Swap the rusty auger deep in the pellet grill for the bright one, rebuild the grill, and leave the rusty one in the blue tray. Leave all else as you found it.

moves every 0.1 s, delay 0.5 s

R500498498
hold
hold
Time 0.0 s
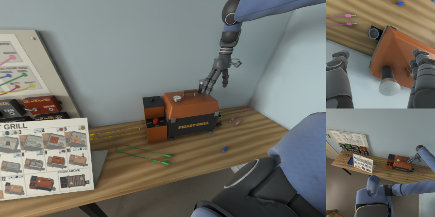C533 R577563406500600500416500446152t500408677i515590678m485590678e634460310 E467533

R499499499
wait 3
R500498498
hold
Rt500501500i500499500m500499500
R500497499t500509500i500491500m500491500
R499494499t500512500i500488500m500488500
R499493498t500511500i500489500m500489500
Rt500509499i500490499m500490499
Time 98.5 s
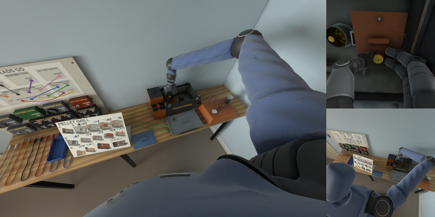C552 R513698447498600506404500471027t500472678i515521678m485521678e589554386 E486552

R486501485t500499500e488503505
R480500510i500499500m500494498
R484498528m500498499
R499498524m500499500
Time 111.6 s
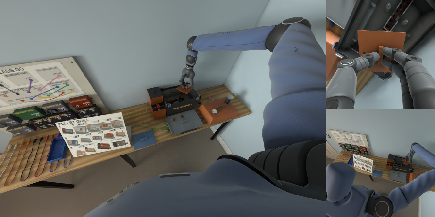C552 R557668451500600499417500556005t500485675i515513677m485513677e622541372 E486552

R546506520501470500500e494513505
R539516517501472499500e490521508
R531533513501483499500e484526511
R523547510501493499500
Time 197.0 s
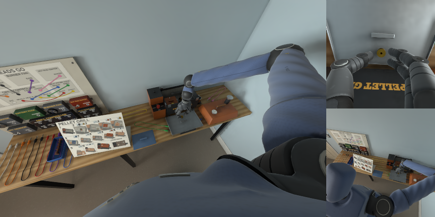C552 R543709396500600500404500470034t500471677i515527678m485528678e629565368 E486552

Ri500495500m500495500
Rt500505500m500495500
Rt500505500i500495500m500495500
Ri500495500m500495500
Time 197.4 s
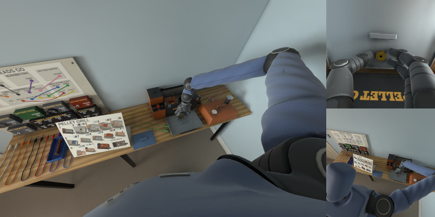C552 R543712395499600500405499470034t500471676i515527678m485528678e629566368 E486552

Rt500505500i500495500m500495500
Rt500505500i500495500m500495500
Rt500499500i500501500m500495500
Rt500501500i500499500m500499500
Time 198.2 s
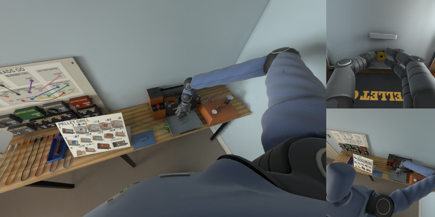C552 R543712395499600500405499470018t500478677i515519679m485519678e629566368 E486552

R499499499i500491497m500492497
Rt500510496
Rt500511496
hold
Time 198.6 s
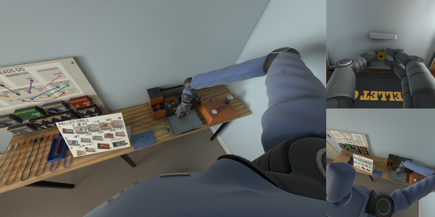C552 R543712395499600500405499470016t500479676i515518678m485518678e629566368 E486552

R500498499i500491497
R500491499m500491497
R499480499t500512496i500490497e503489499
R499464499e507481497
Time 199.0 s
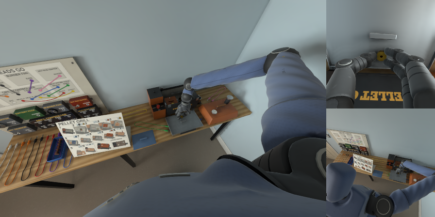C552 R543712396499600500405499470016t500480676i515518678m485517678e629566368 E486552

R499450499e510474495
R499440501500500499500t500513495i500489496m500490496
R495437505
R486445516500496499500
R477456529500491499500e480477513
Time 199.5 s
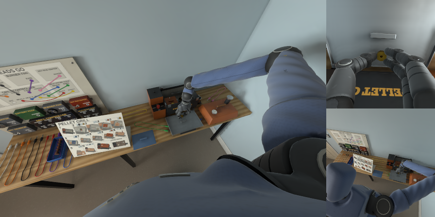C552 R542707395499600500405499470015t500480676i515518678m485517678e630561367 E486552

R471472542499489499500e466483521
R469486551499491499500e459492524
R469492555500492500500e458495523
R470495556501493500500e456498522
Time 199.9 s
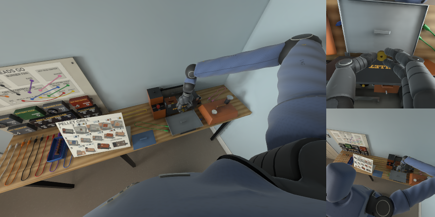C552 R541682398499600501405499469015t500480676i515518678m485517678e632549366 E486552

R473505554501493500500e454505521
R475518549501493500500e456514519
R482533536e464523515
R489541521e473527510
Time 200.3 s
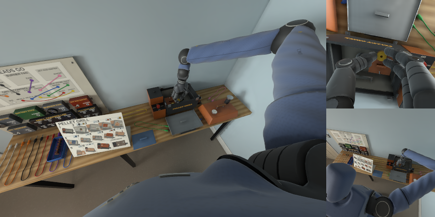C552 R531671415500600500410500457015t500480676i515518678m485517678e621543373 E486552

R495540510
R498530502
R500516499
hold
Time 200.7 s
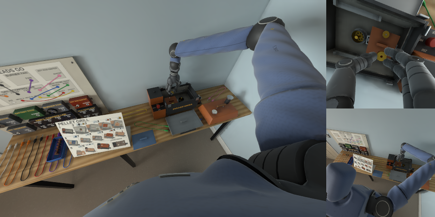C552 R518676441500600499415499447015t500480676i515518678m485517678e597547384 E486552

hold
hold
hold
R500501498
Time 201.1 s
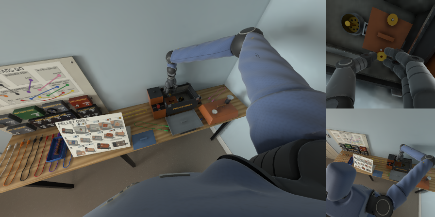C552 R516692445500600499415500447015t500480676i515518678m485517678e592555385 E486552

R500502498
R500502498
R499502498
R499503499
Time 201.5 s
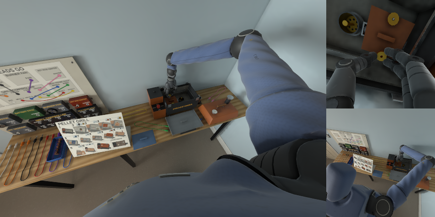C552 R516692445500600500415500447015t500480676i515518678m485517678e592555385 E486552

R499503499
R499503499
R499504499
R499504499
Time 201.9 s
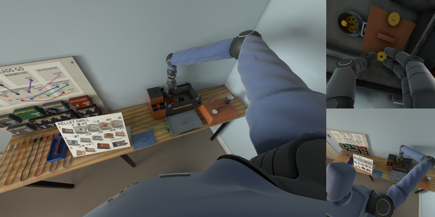C552 R517693445500600500415500447015t500480676i515518678m485517678e592556385 E486552

R499504499
R499503499
R499498499
hold
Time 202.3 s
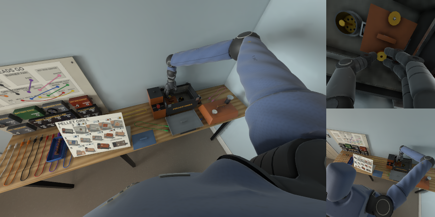C552 R516696445500600500415500447015t500480676i515518678m485517678e592557385 E486552

hold
hold
hold
Rm500492498
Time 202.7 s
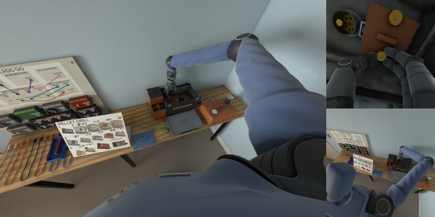C552 R516697445500600500415500447015t500480676i515518678m485517677e591558385 E486552

hold
R499498498500508500500
R499498497500521500500
R500499497500530500500
R499499498500536500500
R499499498500528500500t500506498i500495499m500496499
R499499498500513500500t500500499i500501500m500501500e497505501
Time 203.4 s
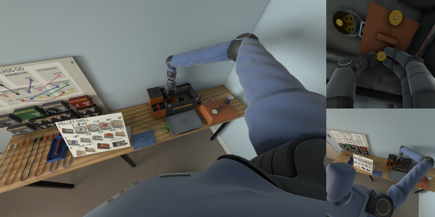C552 R516697445500600500415500448015t500480676i515518678m485517678e592559385 E486552

Rt500498500i500502500m500502500
Rt500498500i500503500m500503500
Rt500499500
hold
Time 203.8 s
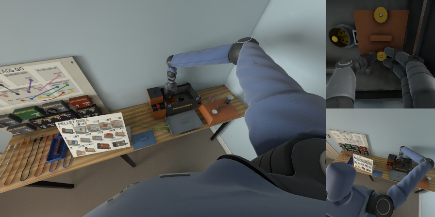C552 R516697444499600500400499491015t500480676i515518678m485517678e594564384 E486552

R495498503502497500500
R486499510506492501500
R489499499506489501500
R500499476503489501500
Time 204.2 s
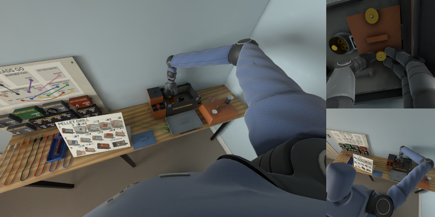C552 R516697444500600500400500497020t500477677i515520678m485519678e594563384 E486552

R512499473501489500500t500506498
R520499488500488500500
R514499511500491500500t500504499i500501500m500501500e501496500
R501500528t500501500
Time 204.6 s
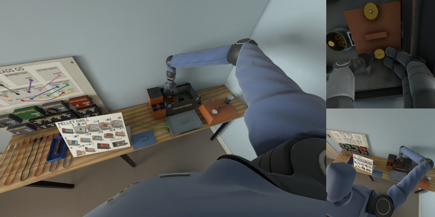C552 R513697447499600505401499489025t500473677i515521678m485520678e593563384 E486552

R488499526m500493497
R479498510i500495499m500495498
R486499487i500492498m500499499
R500498468i500496499
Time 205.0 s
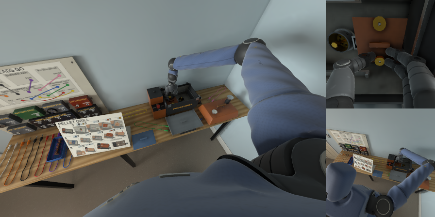C552 R519697442497600507404499472026t500477676i515523679m485527680e600561383 E486552

R514498470i500498500m500501501
R520499487i500501500e516500495
R517499501t500504499
R510500500t500501500m500497499
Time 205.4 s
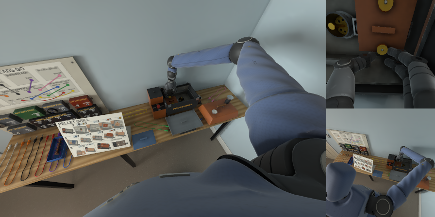C552 R513698448497600506404499471022t500478676i515522678m485521677e594562384 E486552

Ri500494498m500492498
Ri500493498m500490498
Ri500492498m500488497
R501500509m500487497
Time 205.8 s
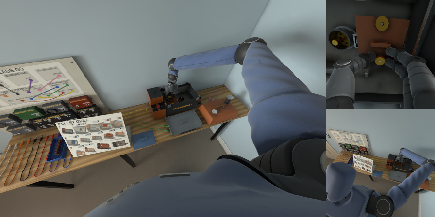C552 R518697441497600507404499471025t500477676i515524679m485525679e600561382 E486552

R497500526i500491497m500485496
R488500526i500497499m500483496
R478499511m500487496
R484499488m500501500
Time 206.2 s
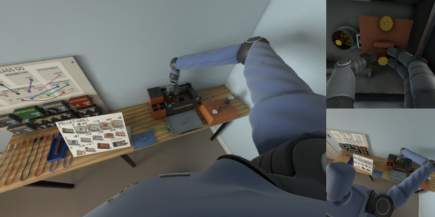C552 R520697441497600507404499471028t500478676i515526679m485529680e603560381 E486552

R499498469m500506502e511499497
R514498471t500502499i500501500m500508502
R521499487t500507498i500502501m500505502
R516499511
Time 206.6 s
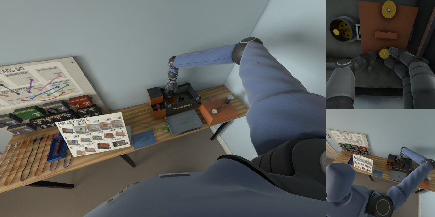C552 R516697449497600506404499471021t500478676i515526679m485516676e593562385 E486552

R502500528t500501500
R487500527m500491498
R477499511e474502508
R484499487i500492498m500498499
